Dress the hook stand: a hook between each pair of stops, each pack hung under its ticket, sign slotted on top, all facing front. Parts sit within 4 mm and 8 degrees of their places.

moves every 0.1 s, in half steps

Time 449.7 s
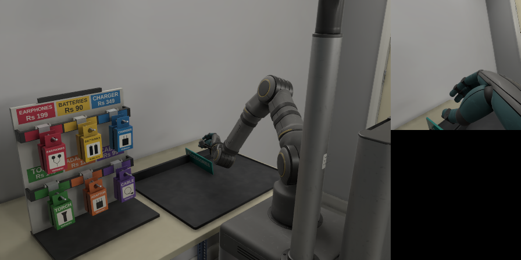C520 R507638599437539567554460574024t512521605i518558605m503557606e561568526

R504516485486534535500
R504516485486534535500
R505520486487532532500e498528514
R506540491488526527500
R506558495492518519500
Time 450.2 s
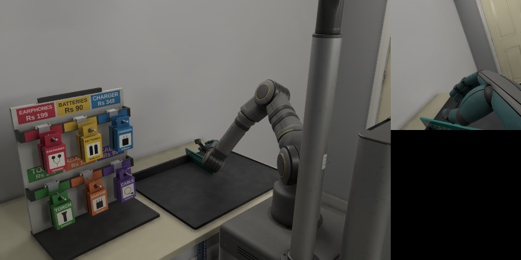C520 R508642596446532577577483561024t512521605i518558605m503557606e560573529

R506552498
hold
hold
hold
hold
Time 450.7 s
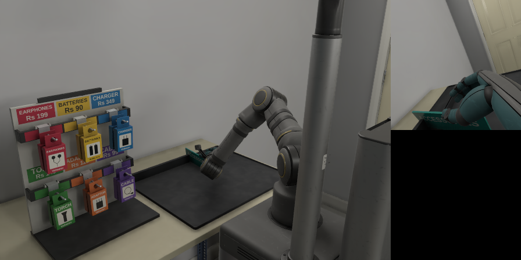C520 R509649596447531579580488558024t512521605i518558605m503557606e559578531

R500518503502500499500
R501536504503502498500
R504550505
R506550505
R505536504
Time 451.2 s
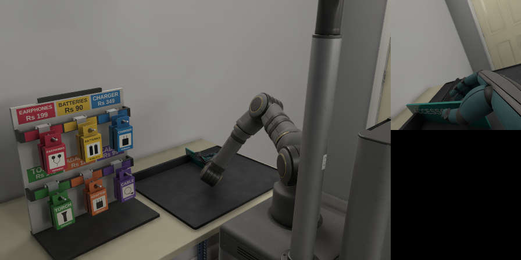C520 R510657597448531580581486557024t512521605i518558605m503557606e556583533

hold
hold
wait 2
Rt500506500i500496500m500494500
hold
Ri500496500m500494500
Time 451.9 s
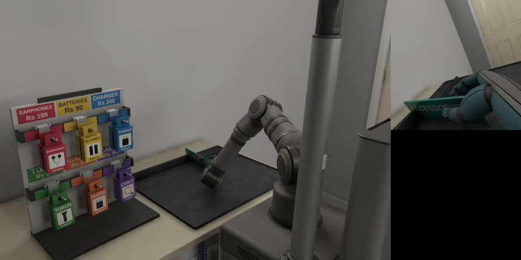C520 R510658597448531580581486557017t512525605i518555605m503553606e556585534

Rt500505500i500496500m500494500
Rt500505500i500496500m500494500
Ri500496500m500494500
Rt500505500i500495500m500494499
Rt500505500i500495500m500495499
